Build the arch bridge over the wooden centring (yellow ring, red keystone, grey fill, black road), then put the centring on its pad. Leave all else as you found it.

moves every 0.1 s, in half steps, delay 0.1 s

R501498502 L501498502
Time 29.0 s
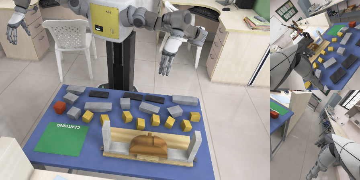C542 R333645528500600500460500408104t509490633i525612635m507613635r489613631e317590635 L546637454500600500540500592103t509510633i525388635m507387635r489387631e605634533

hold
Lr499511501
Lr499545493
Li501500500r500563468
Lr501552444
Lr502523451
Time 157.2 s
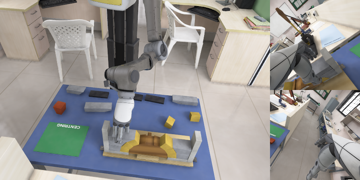C542 R340577497500600500460500408104t509490633i525612635m507613635r489613631e324522604 L492664371501600499510501599069t512492634i525406636m507407636r489457571e535629474

L483416528501542502500
L473436542503552501500
L463462557502558499500
L455482564500560500500
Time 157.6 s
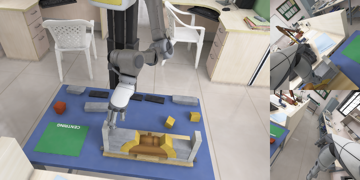C542 R340577497500600500460500408104t509490633i525612635m507613635r489613631e324522604 L489646376501600499538501593069t512492634i525406636m507407636r489456571e542625471

L454494566501560502500
L454502569504558503500
L450506571503558501500
L450510571501560502500
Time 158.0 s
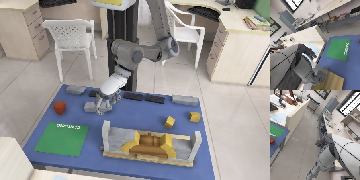C542 R340577497500600500460500408104t509490633i525612635m507613635r489613631e324522604 L479644390501600498573501568069t512492634i525406636m507407636r489456571e548623472

L450512571501560502500
L449514574503560501500
L448516575503560501500
L449518574503560501500
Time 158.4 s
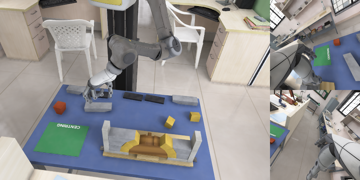C542 R340577497500600500460500408104t509490633i525612635m507613635r489613631e324522604 L467647405500600498595500530069t512492634i525406636m507407636r489456571e550622471

L449520574503560501500
L449520574503558501500e467500486
L447522573503558501500
L447524573503560501500
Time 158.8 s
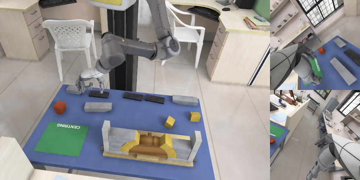C542 R340577497500600500460500408104t509490633i525612635m507613635r489613631e324522604 L458651419500600499600500492069t512492634i525406636m507407636r489456571e547621468

L448524572501560502500
L451526573501558502500
L451526573502558499500
L450528571502558499500
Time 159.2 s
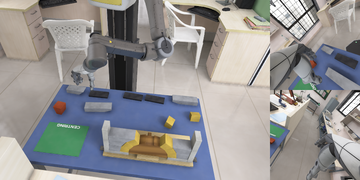C542 R340577497500600500460500408104t509490633i525612635m507613635r489613631e324522604 L445657436500600499584500446069t512492634i525406636m507407636r489456571e537620465

L450530571500558500500
L452532570501558502500
L453534567501558502500
L456538565500558500500
